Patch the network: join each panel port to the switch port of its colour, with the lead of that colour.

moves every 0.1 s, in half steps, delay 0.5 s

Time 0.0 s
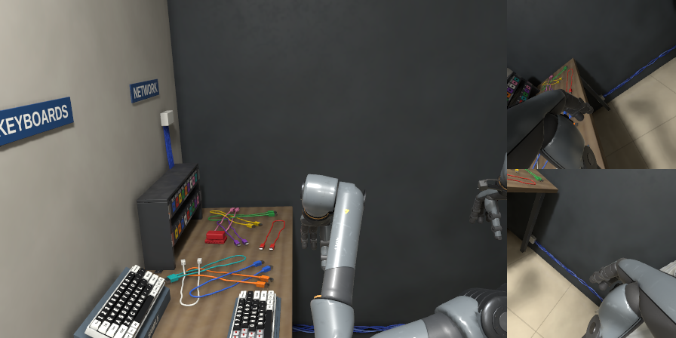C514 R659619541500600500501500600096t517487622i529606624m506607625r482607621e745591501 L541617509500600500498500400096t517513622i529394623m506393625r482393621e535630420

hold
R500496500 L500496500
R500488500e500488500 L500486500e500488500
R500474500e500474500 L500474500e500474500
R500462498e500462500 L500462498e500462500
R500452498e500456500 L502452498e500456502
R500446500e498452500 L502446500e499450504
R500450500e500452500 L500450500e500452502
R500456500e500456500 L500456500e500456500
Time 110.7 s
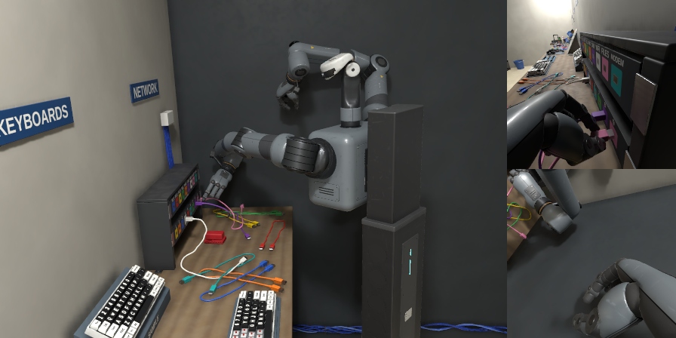C514 R543549712540574553415509552010t525528624i525564624m506544575r487540567e625516710 L450636695445583492498509600000t524460624i525435626m506457575r487460567e495572646

hold
L504502499
L519502497
L519502497
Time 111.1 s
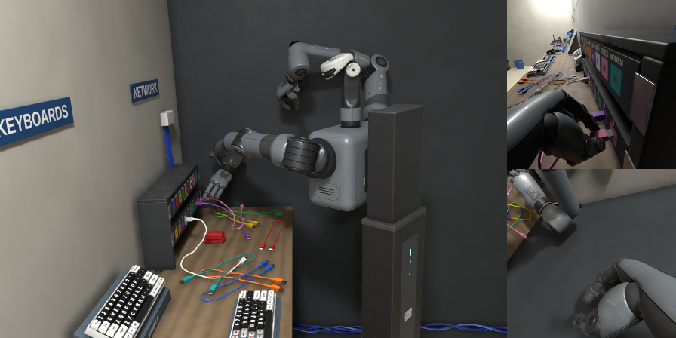C514 R543548712540574553415509552010t525528624i525564624m506544575r487540567e625516710 L450636695445583492498509600000t523460624i525435626m506457575r487460567e495572646

R502500500 L510500500
hold
hold
hold
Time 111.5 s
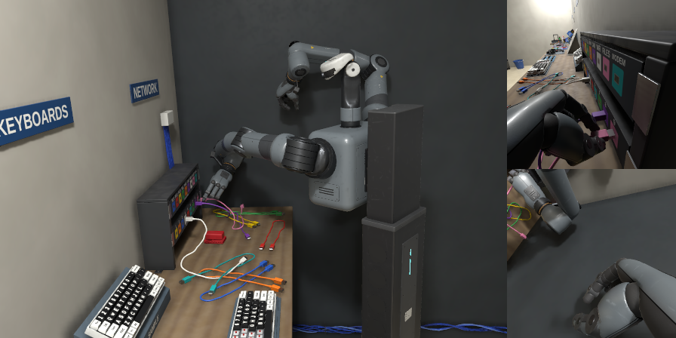C514 R542549712540574553415509552010t525528624i525564624m506544575r487540567e625516710 L451637695444583492498509600000t524460624i525435626m506457575r487460567e495572646

L498500500504502501500
L498498500508504501500
L498496498509506504500
L498496498509504504500
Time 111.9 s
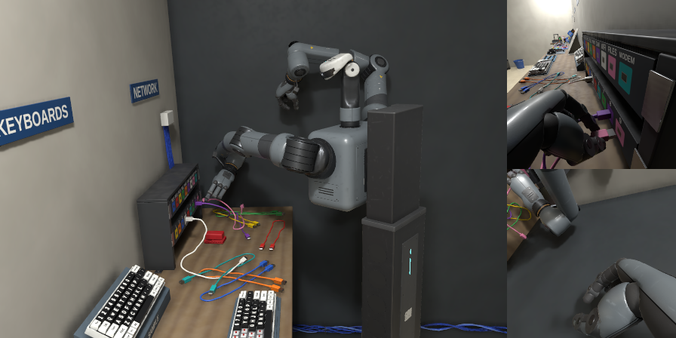C514 R542549712540574554415509552010t525528624i525564624m506544575r487540567e625516710 L453637694444583492498508600000t524460624i525435626m506457575r487460567e494570645

L496498499506502501500
L494500501
L489500502
L490500500
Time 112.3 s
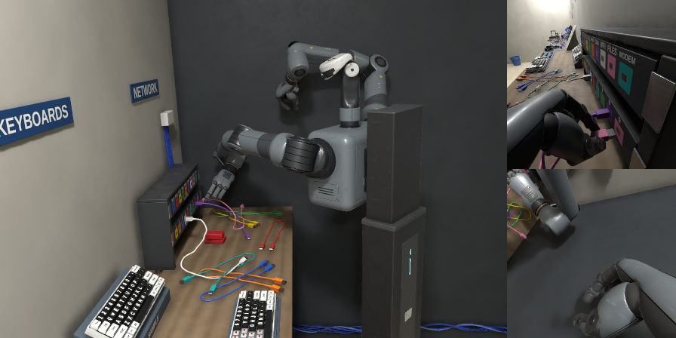C514 R542549713541574553415509552010t525528624i525564624m506544575r487540567e625516710 L452637695444582496500505600000t524460624i525435626m506457575r487460567e493569644

L492500501
L488500500
hold
hold
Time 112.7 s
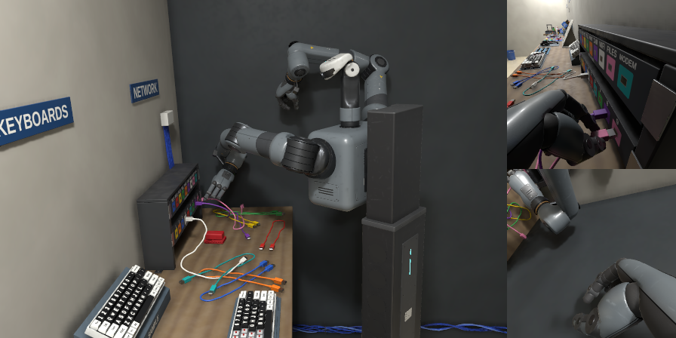C514 R542549712541574553415509552010t525528624i525564624m506544575r487540567e625516710 L452636695443582500502501600000t524460624i525435626m506457575r487460567e490566642

L490502500
hold
R496500499 L492502499
L504502499
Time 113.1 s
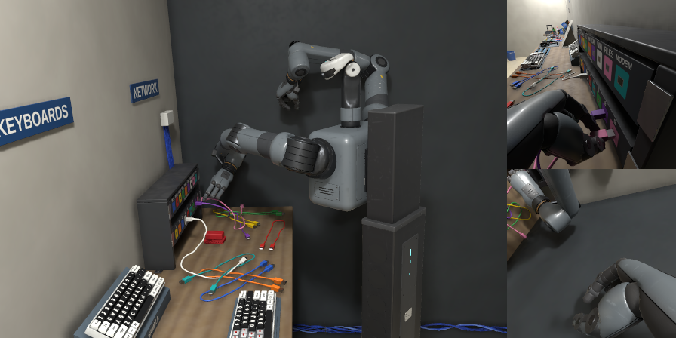C514 R543549712540574553415509552010t525528624i525564624m506544575r487540567e625516710 L451636695443582500502502600000t523460623i525435626m506457575r487460567e491567643

L516502499
L516500499
R502500500 L510498500
hold
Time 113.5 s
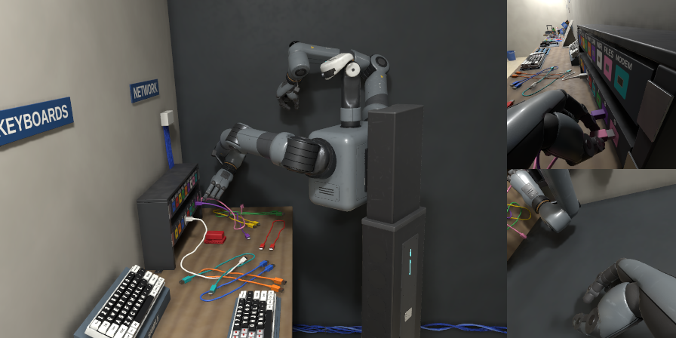C514 R543549712540574553415509552010t525528624i525564624m506544575r487540567e625516710 L451636695443582500502502600000t522460623i525435626m506457575r487460567e491567642

hold
L494500499500500498500
L490502498503498496500
L488500498
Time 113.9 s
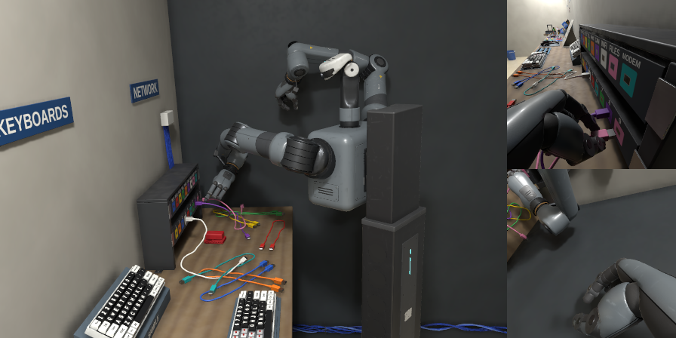C514 R542549712541574553415509552010t525528624i525564624m506544575r487540567e624516710 L453636694443582500502501600000t524460624i525435626m506457575r487460567e490566642

L490500500
L492500501
L492500501
L492500501
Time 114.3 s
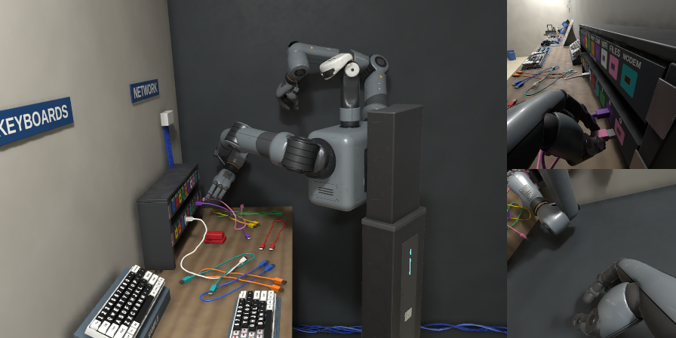C514 R542549713541574553415509552010t525528624i525564624m506544575r487540567e625516710 L452636694443582500502501600000t524460624i525435626m506457575r487460567e490566642

L490500500
hold
hold
hold
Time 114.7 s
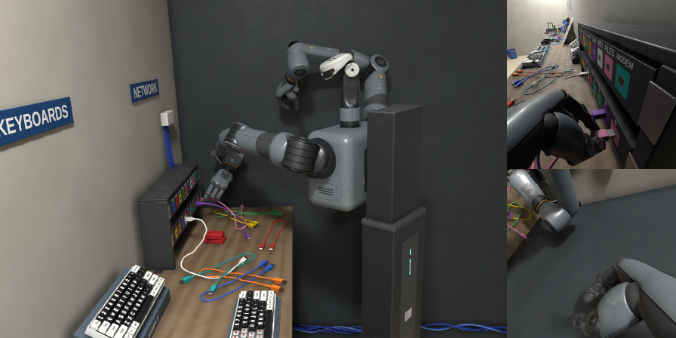C514 R542549712541574553415509552010t525528624i525564624m506544575r487540567e625516710 L450637694444583500501500600000t524460624i525435626m506457575r487460567e490566642

L489500502
L486500499
L486502499
hold
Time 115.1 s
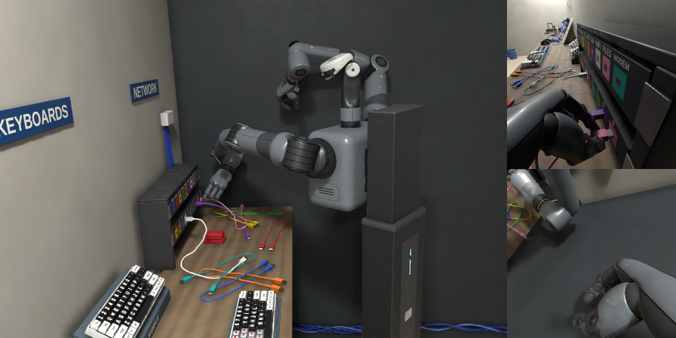C514 R543549712540574553415509552010t525528624i525564624m506544575r487540567e625516710 L450636695444583500501500600000t523460623i525435626m506457575r487460567e490567642

L492500501
hold
Lt503510501i500502499
Lt506520500i500500498
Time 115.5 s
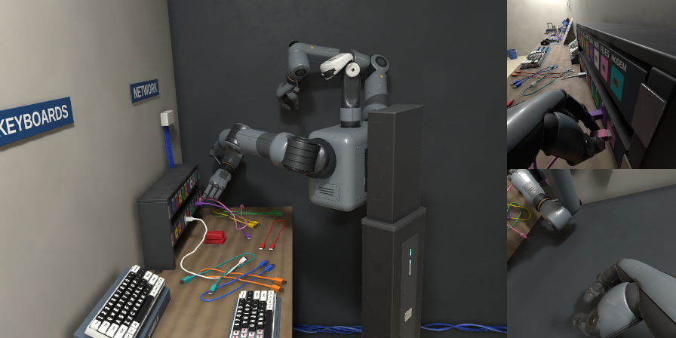C514 R543549712540574553415509552010t525528624i525564624m506544575r487540567e625516710 L449636695444583500501500600000t523460623i525435626m506457575r487460567e490567642

Lt509518498i500499498
Lt503513499i500501498
Lt498500500i500502499
Lt493492502i499504500
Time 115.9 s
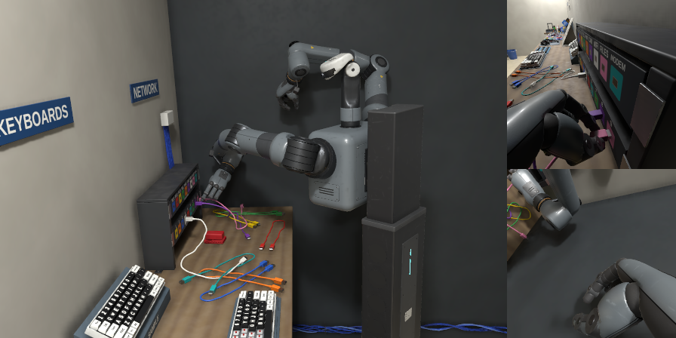C514 R543549712540574553415509552010t525528624i525564624m506544575r487540567e625516710 L449636695444583500501500600000t523460623i525435626m506457575r487460567e490567642

Lt496492502i500506501
Lt499495500i499508500
Lt501499500i499508500
hold
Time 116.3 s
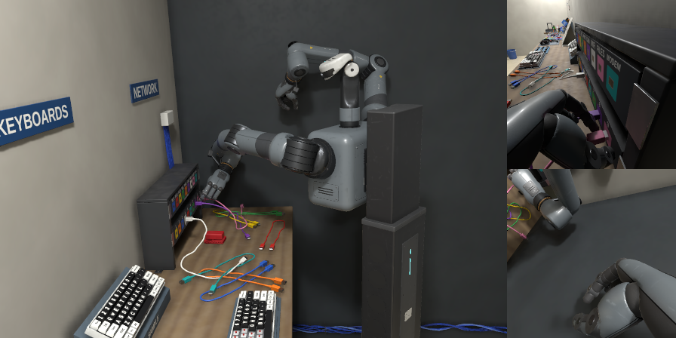C514 R542549712541574553415509552010t525528624i525564624m506544575r487540567e625516710 L448637695444583500501500600017t530479623i525434624m506457575r487460567e490567642

Li500504499
Li500500499
Li501493500
Li501492500
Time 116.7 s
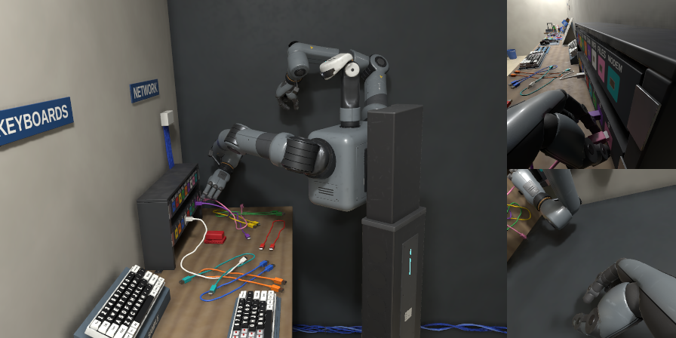C514 R542549712541574554415509552010t525528624i525564624m506544575r487540567e625516710 L448636694444583500501500600007t525471624i525437625m506457575r487460567e490567642

L504502499500502500500i501492499
L511502494500506498500i500500499
L516502493500508498500i500505500
L518502493500506498500
L516504491500506498500i500504500
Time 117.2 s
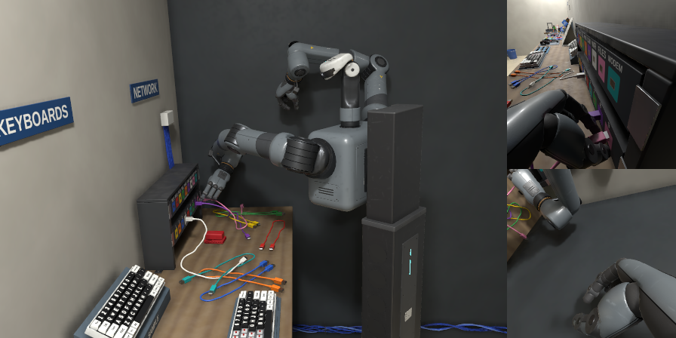C514 R542549712541574553415509552010t525528624i525564624m506544575r487540567e625516710 L448636695444583500501500600009t525471624i525436625m506457575r487460567e490567642

L514504492500506498500
L509502496500504498500
hold
hold
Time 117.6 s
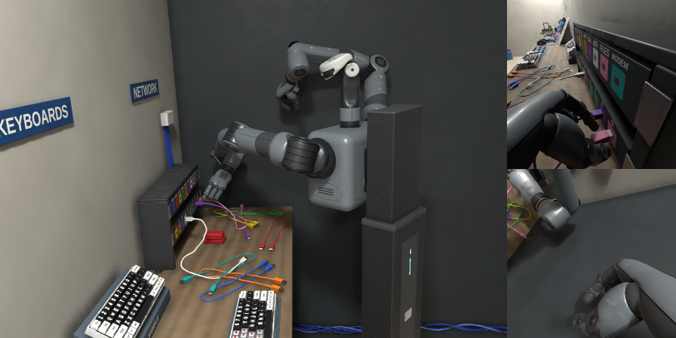C514 R542549713541574553415509552010t525528624i525564624m506544575r487540567e625516710 L450637694445583502505500600011t525471624i525432625m506457575r487460567e488565640

hold
L502502500
L502504502
hold
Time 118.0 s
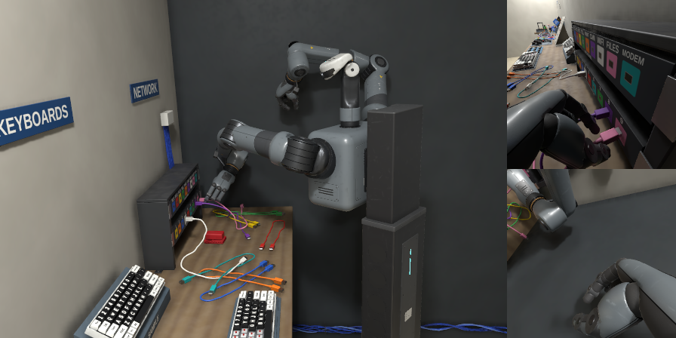C514 R542549713541574553415509552010t525528624i525564624m506544575r487540567e625516710 L453638693446584505509500600009t525471624i525435625m506457575r487460567e486563639

hold
hold
Lt500489499i499512498
hold
Lt500492499i499511497
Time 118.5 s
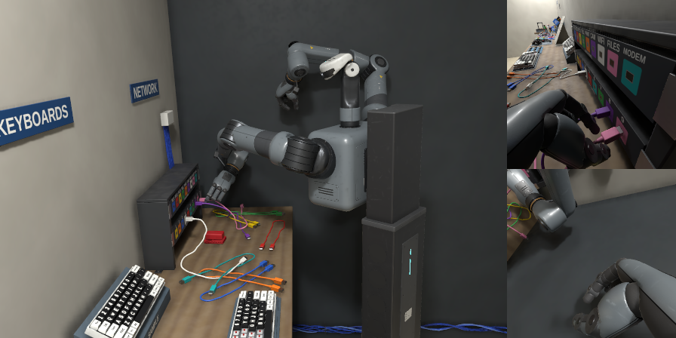C514 R542549712541574553415509552010t525528624i525564624m506544575r487540567e625516710 L453638693446584505508500600009t525471624i525436625m506457575r487460567e487563639

Lt500491498i499511496
L498500500t501488497i499514495
Lt501484495i499514494
Lt502481494i499515493
Lt502478492i499517492
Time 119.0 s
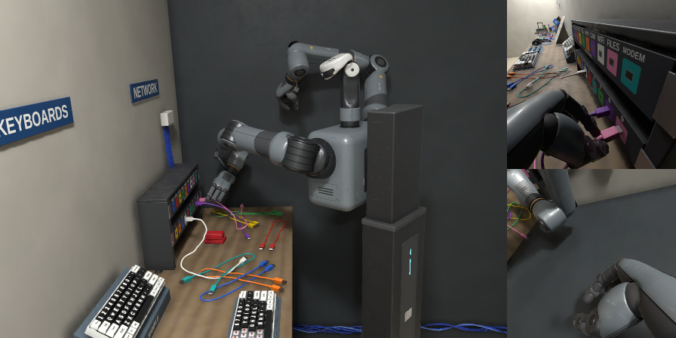C514 R542549712541574553415509552010t525528624i525564624m506544575r487540567e625516710 L453638693446584505508500600000t525465624i524443624m506457575r487460567e487563639

Lt502476491
hold
hold
L492498499
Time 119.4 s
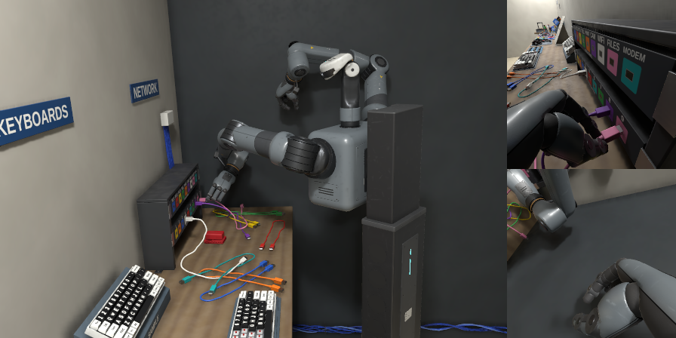C514 R542549712541574553415509552010t525528624i525564624m506544575r487540567e625516710 L453638693446584505508500600000t525464625i524446624m506457575r487460567e487563639

L488496500
L482496499
L478496498t501497499i500505498
L474498497t502495498i500508496
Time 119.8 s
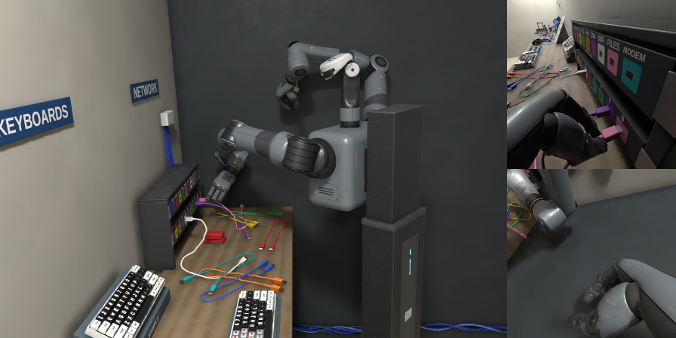C514 R542549713541574553415509552010t525528624i525564624m506544575r487540567e625516710 L453638693446584505508500600000t525463625i524446624m506457575r487460567e487563639

L470498499t502492496i499509495
L465500500t503488494i499511494
L461500501t505485493i499514493
R490502500 Lt506481493
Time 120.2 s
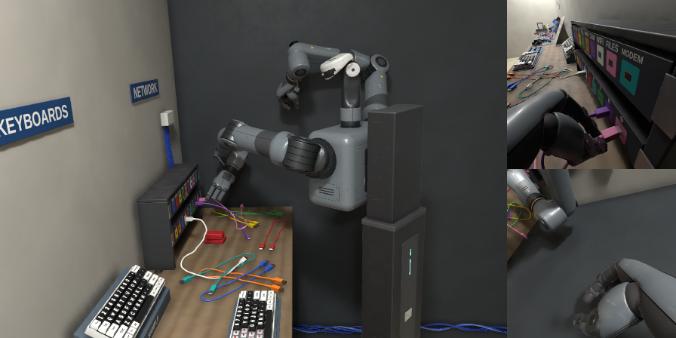C514 R543549712540574553415509552010t525528624i525564624m506544575r487540567e625516710 L453638693446584505509500600000t524463625i524446624m506457575r487460567e487563639

L465498502
L476500500
R487502502 L486500498
L488500498
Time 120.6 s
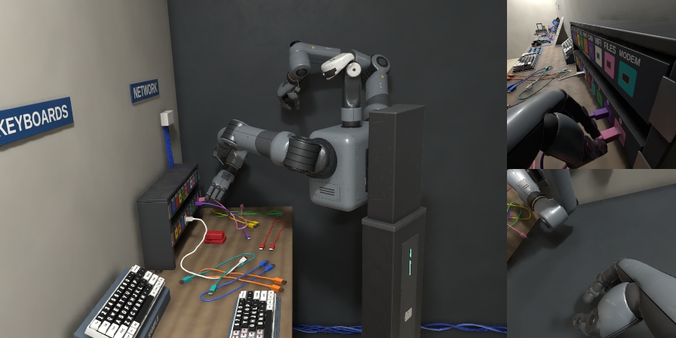C514 R544548712540574553415509552010t525528624i525564624m506544575r487540567e625516710 L452637693447585505509500600000t524465624i524447622m506457575r487460567e486564639

L488498500
R498500500 Lt501493500i499505499
R500500500 L488498500t502490499i499508498
Lt503486498i499509498
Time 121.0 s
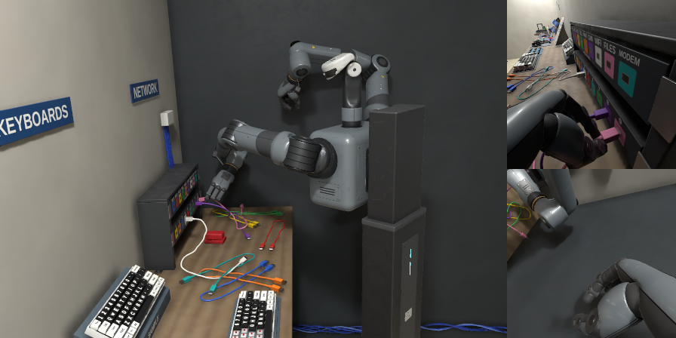C514 R543548712540574553415509552010t525528624i525564624m506544575r487540567e625516710 L452637693447585504509500600000t524465624i524447622m506457575r487460567e486563639

Lt503498499i500499499
Lt504511498i501492500
Lt506509496i501492500
Lt507510495i501492500
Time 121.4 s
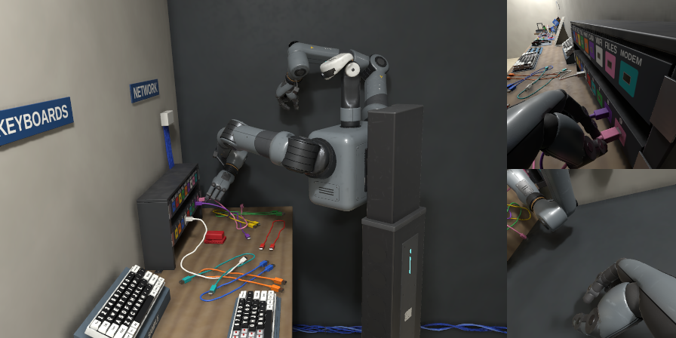C514 R542549712540574553415509552010t525528624i525564624m506544575r487540567e624516710 L452637693446584505509500600000t524465624i524446623m506457575r487460567e486563638

Lt501509498i501492499
Lt496502501i500497500
Lt495497503i500500501
Lt497495502
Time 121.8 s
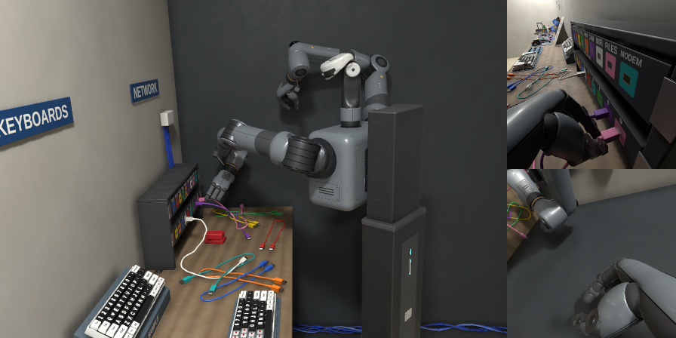C514 R543549713540574553415509552010t525528624i525564624m506544575r487540567e625516710 L452637693446584505509500600000t525467625i524444623m506457575r487460567e486563638

Lt499496501
Li500501501
hold
hold
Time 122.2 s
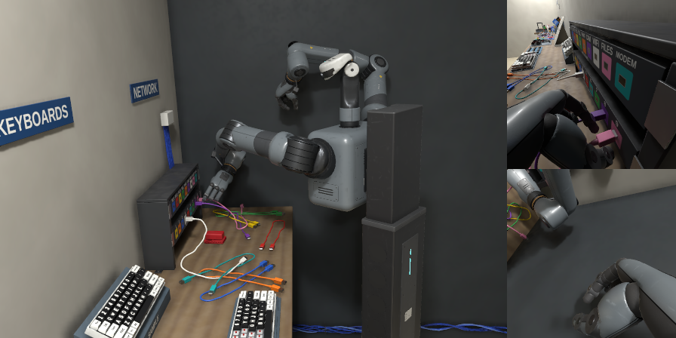C514 R542549712541574554415509552010t525528624i525564624m506544575r487540567e625516710 L451637692446584505508500600016t529478622i525434623m506457575r487460567e486563638

hold
L506502499
L510504500
L508502499
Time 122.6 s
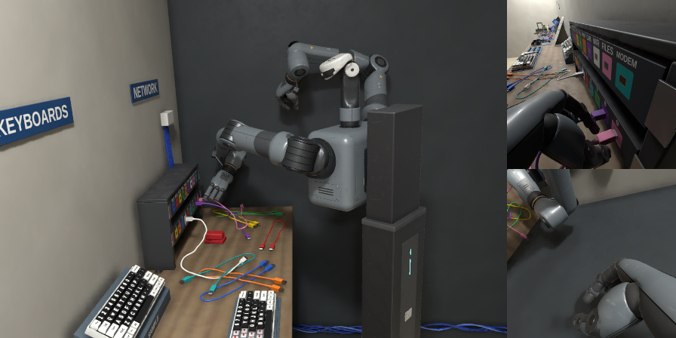C514 R542549712541574553415509552010t525528624i525564624m506544575r487540567e625516710 L451637693446584505508500600010t526473624i525436624m506457575r487460567e486563638

hold
hold
L500500500
Lt499493501i499506500
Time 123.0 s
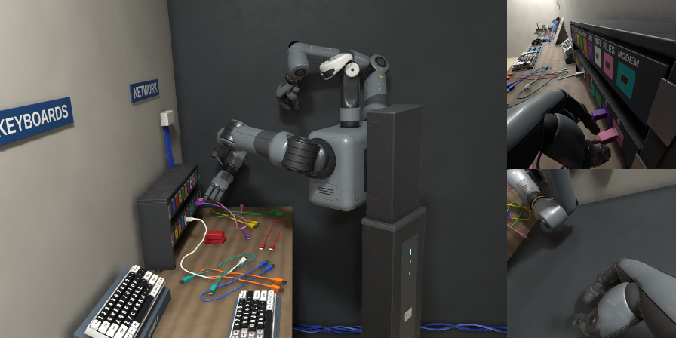C514 R542549713541574553415509552010t525528624i525564624m506544575r487540567e625516710 L452638693446584505508500600009t526472624i525436625m506457575r487460567e486563638

Lt500488500i499512497
Li499512497
Lt500491499i499510497
Lt501488497i499513495
Lt501485495i499515494
Lt502482493i499517492
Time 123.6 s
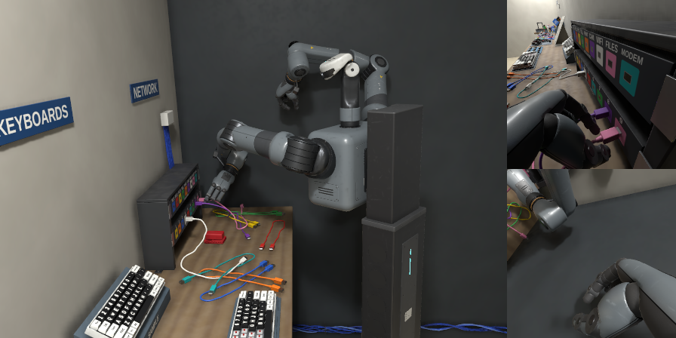C514 R542549713541574553415509552010t525528624i525564624m506544575r487540567e625516710 L452638693446584505508500600007t525471624i525437625m506457575r487460567e486563639

Lt503480492
Lt503479491
Lt504477490
hold
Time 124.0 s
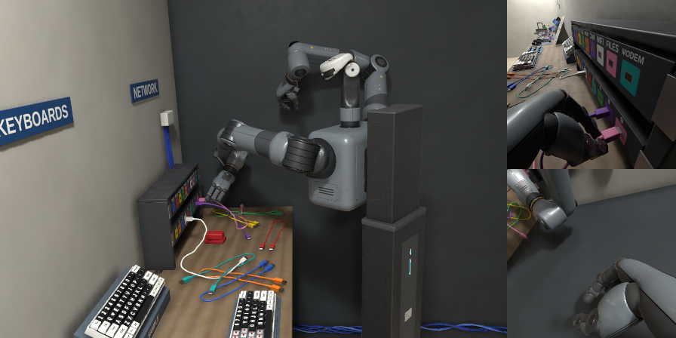C514 R542549713541574553415509552010t525528624i525564624m506544575r487540567e625516710 L453638693446584505509500600000t524465625i524446624m506457575r487460567e486563639

hold
L492498499
L488498500
L482496499
R496500499 L476498498
L472498497t500497500i500506497
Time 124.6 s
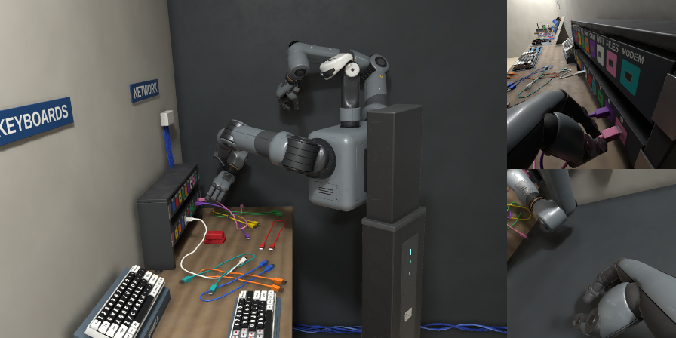C514 R542549713541574553415509552010t525528624i525564624m506544575r487540567e625516710 L453638693446584505509500600000t525463624i524446624m506457575r487460567e487563639

L468498498t500495500i499508496
L464498500t501493499i499510495
L462498499t502489497i499512493
R490502500 L464498500t504487495i499514493
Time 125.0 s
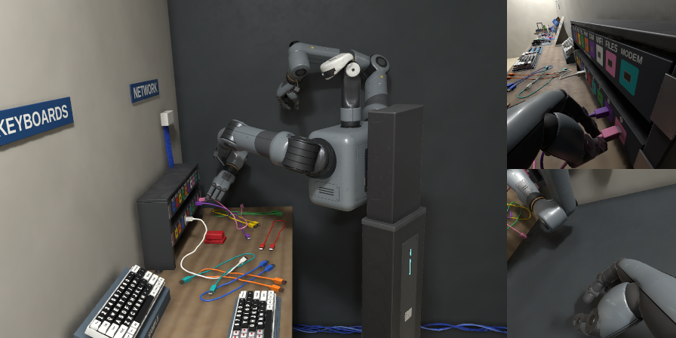C514 R543549713540574553415509552010t525528624i525564624m506544575r487540567e625516710 L453638693446584505509500600000t525462624i524446624m506457575r487460567e487563639

R490502500 L467498502t506484494i499515493
L480498500
L492498499
L494496499
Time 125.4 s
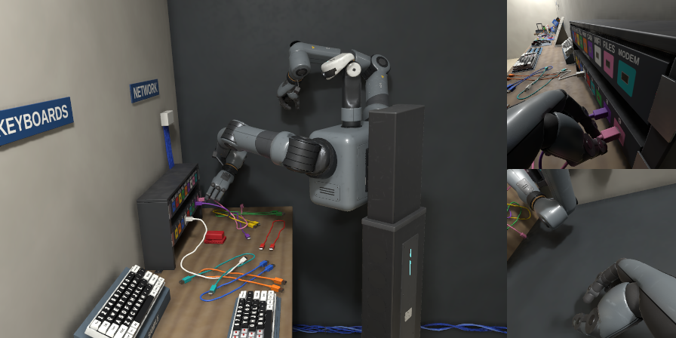C514 R543548712540574553415509552010t525528624i525564624m506544575r487540567e625516710 L452638693447585505509500600000t524464625i524447623m506457575r487460567e486564639

L494496499t503495498i500504499
R502500500 L494496501500500502500t503492497i499506498
Lt504489496i499508497
Lt505485494i499511495
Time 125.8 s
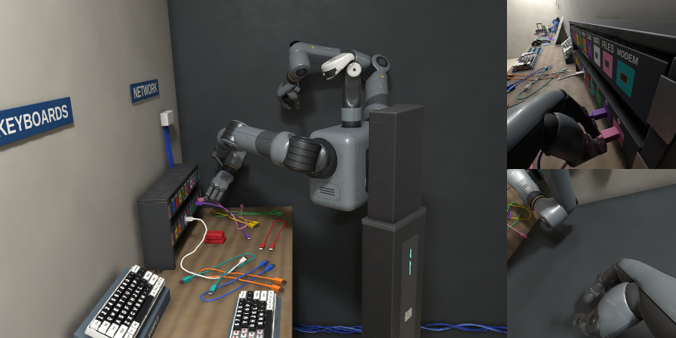C514 R543548712540574553415509552010t525528624i525564624m506544575r487540567e624516710 L451638692447585505509500600000t524464624i524447623m506457575r487460567e486564638

Lt505499497i500498499
Lt506508497i501492500
Lt507516497i501492500
Lt505519499i501492500
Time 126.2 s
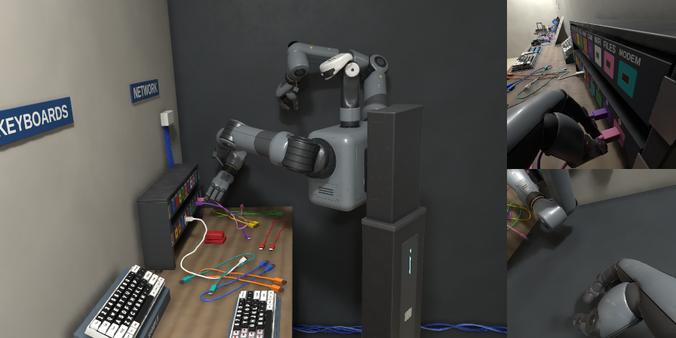C514 R542549713540574553415509552010t525528624i525564624m506544575r487540567e624516710 L451638692446584505509500600000t524465625i524447623m506457575r487460567e486563638

Lt499509502i501491500
Lt495497503i500496501
Lt495491502i500500501
Lt497492501i500503501
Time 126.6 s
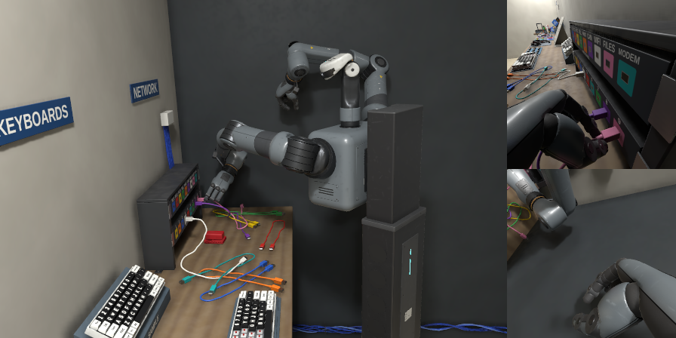C514 R542549713540574553415509552010t525528624i525564624m506544575r487540567e625516710 L451638692446584505509500600000t526467623i524444623m506457575r487460567e486563638

Lt499495500i500502501
hold
hold
hold
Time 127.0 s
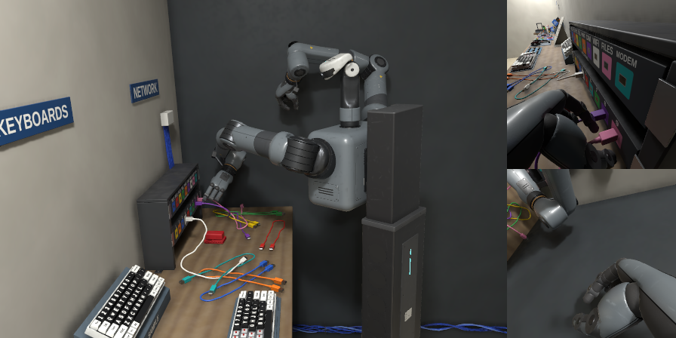C514 R542549713541574553415509552010t525528624i525564624m506544575r487540567e625516710 L451638692446584505509500600020t530482623i525434623m506457575r487460567e486563638

hold
L518486499498510500500
L541470499496520499500
L569448502494534499500e504432487
L584436505494546501500
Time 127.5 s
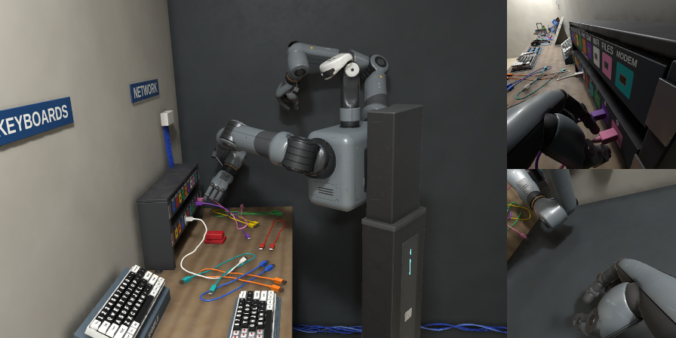C514 R542549713541574553415509552010t525528624i525564624m506544575r487540567e625516710 L451638693446584505509500600010t526472624i525436625m506457575r487460567e486563638

L573438511496554511500
L551446521499558518500
L541454530500560520500
R498500500 L541458534502562521500
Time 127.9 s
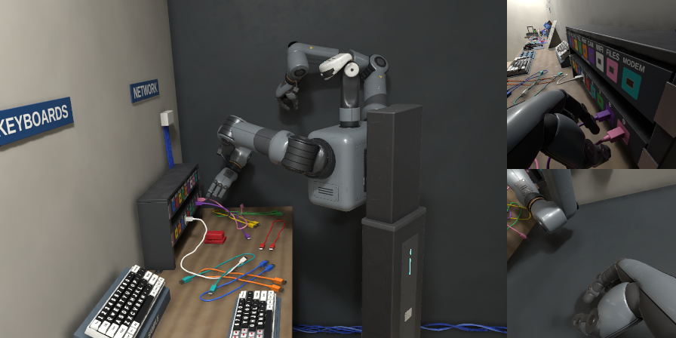C514 R542549713541574553415509552010t525528624i525564624m506544575r487540567e625516710 L457633693447584509519502598009t526472624i525436625m506457575r487460567e486559637

L545460534503562519500
L549462535503562517500
L552464538501564514500
L552468538499564516500
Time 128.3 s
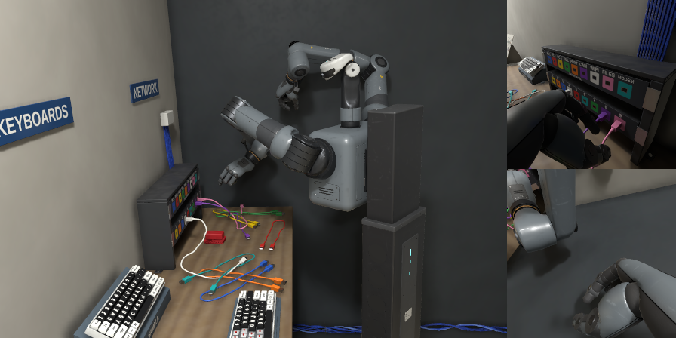C514 R542549713541574553415509552010t525528624i525564624m506544575r487540567e625516710 L471620697447580529557508582009t526472624i525436625m506457575r487460567e489543634

L552474536497564516500
L553478532495562515500
L556482528491562515500
L556488526490564512500e505472472
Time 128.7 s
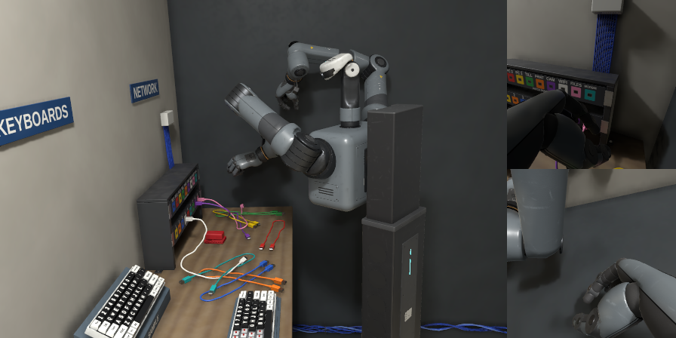C514 R542549713541574553415509552010t525528624i525564624m506544575r487540567e625516710 L481612705456572554586516548009t526472624i525436625m506457575r487460567e493532631

L559496525488564508500
L559504521485564503500
L558512517484564501500
L554516514482562499500
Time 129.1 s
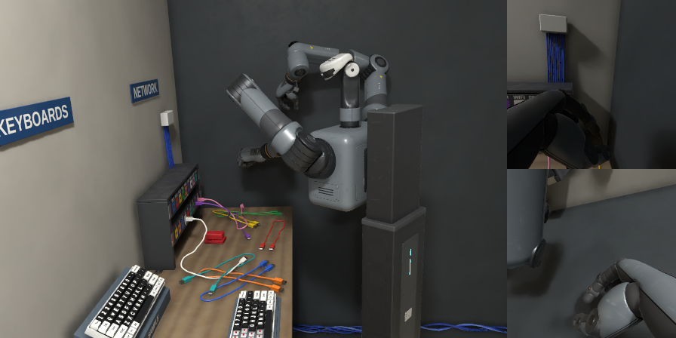C514 R542549713541574553415509552010t525528624i525564624m506544575r487540567e625516710 L493607713477570568596528503009t526472624i525436625m506457575r487460567e496525626

L552524507480562498500e495496485
L546530504478562500500
L540536501477562504500
L535542498477560504500
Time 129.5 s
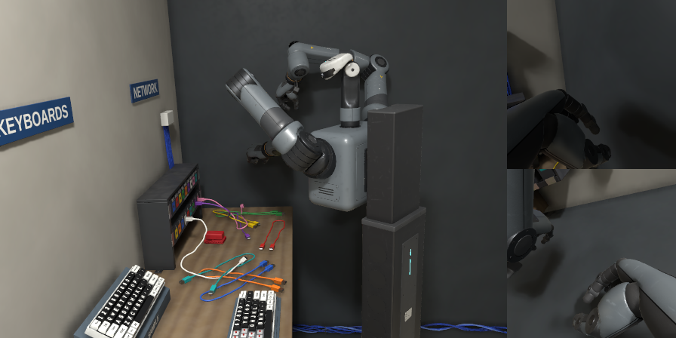C514 R542549713541574553415509552010t525528624i525564624m506544575r487540567e625516710 L507606718506576564584531456009t526472624i525436625m506457575r487460567e495520620

L525550494475560504500
L520556491475560504500
L514566490479560494500
L508576489482556485500
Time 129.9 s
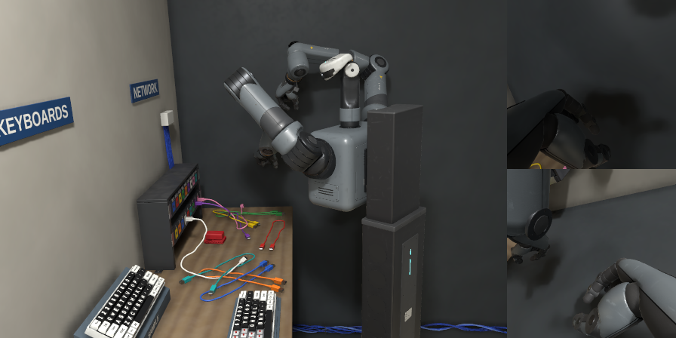C514 R542549712541574553415509552010t525528624i525564624m506544575r487540567e625516710 L519612719531585543554521419009t526472624i525436625m506457575r487460567e495519617

L491592492485542479500
L480602498487530481500
L477590504492514488500
L479566506495500495500
